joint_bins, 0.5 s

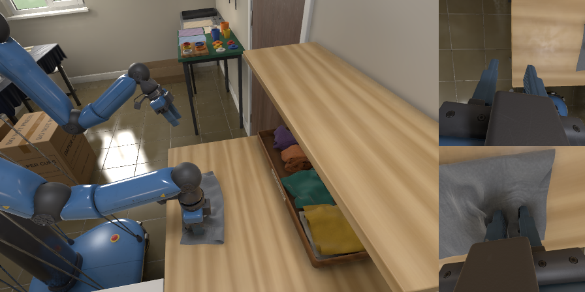R joints -2 25 72 0 -97 7, 588 -199 14, 0 0 -100, -9 -100 0, 24. L joints 4 8 115 6 -99 -12, 545 227 135, 42 -7 -91, -18 -98 0, 39. Torso joints 662. Base. Camera 645 -606 668, 6 76 -65, 99 -14 -8

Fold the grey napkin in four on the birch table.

133 127 129 129 127 123 129 128 128 128 128 128 128 106 128 128 128 128
